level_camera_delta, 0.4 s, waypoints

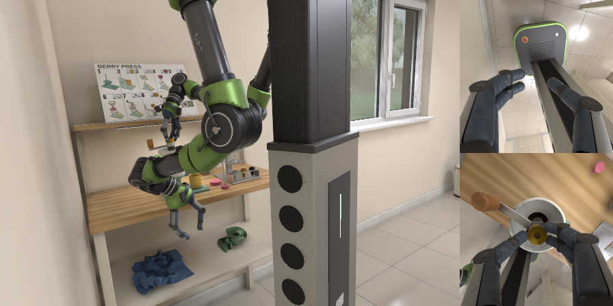R -262 123 1111, -16 99 6, 35 0 94, 24, tips 0 -21 145, 12 19 146, -12 20 146. L -146 382 774, 25 97 -2, 81 -20 54, 34, tips 0 26 145, 12 -25 146, -12 -25 146. Base. Camera 1255, -1 18 98, 100 7 0

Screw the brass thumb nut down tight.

R499500499500595500483t500508498i500492498m500493499 L500500500500500500501t500500500i500500500m500500500 B500500500
